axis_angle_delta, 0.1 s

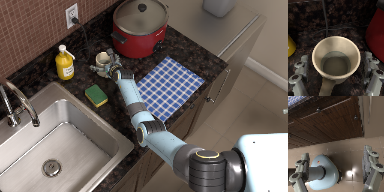R 482 -327 962, 27 69 -67, 67 -64 -39, 104. L 749 506 971, 78 35 -51, 41 -91 0, 104. Camera -331 534 2266, 56 -13 -82, -9 -99 9

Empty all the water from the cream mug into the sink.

right position: 0.0 0.0 0.0
left position: 0.3 0.1 -0.4; rotation: -0.64 0.70 0.30 0.1
